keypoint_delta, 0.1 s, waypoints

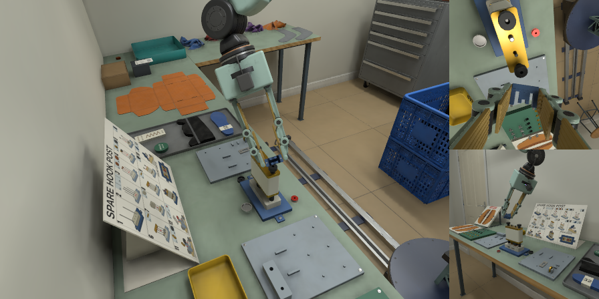R 83 434 533, 28 86 -44, 95 -30 3, 43. Base. Camera 647, -5 61 79, 100 8 0

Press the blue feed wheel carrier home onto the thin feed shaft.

R486534561522435421502448443 B500500500
